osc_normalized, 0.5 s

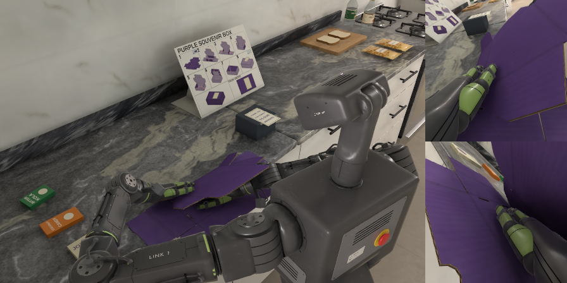R 396 90 863, 22 29 -93, 55 75 36, 30, tips 55 104 74, 27 144 96, 5 153 102, -17 145 98, -40 123 85. L 401 207 920, -30 -28 -91, -52 85 -9, 31, tips 55 -104 75, 27 -145 94, 5 -154 101, -18 -145 97, -39 -123 85. Base. Camera -355 589 1759, 68 -46 -57, -55 -83 0

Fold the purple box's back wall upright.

[0.000, 0.000, 0.000, 0.000, 0.000, 0.000, 0.69, 0.000, 0.000, 0.000, 0.001, -0.004, 0.010, 0.000, 0.000, 0.000, 0.000, 0.000, 0.000, 0.000, 0.000, 0.000, 0.000, 0.000, 0.000, 0.000, 0.000, 0.000, 0.66, 0.014, 0.008, -0.004, 0.000, 0.026, 0.018, 0.000, 0.000, 0.000, 0.000, 0.000, 0.000, 0.000, 0.000, 0.000, 0.000, 0.000, 0.000]
